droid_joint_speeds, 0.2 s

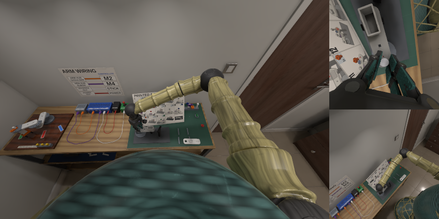R joints 86 1 65 101 81 66 -139, 523 236 109, -1 0 -100, -88 47 1, 21. Torso joints 844. Head 4 52. Camera 125 5 884, 61 4 -79, 7 -100 0

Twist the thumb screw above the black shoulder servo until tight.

[-0.10, 0.04, 0.09, 0.01, -0.10, 0.09, 1.95, 0.83, 0.004, 0.00, 0.00]
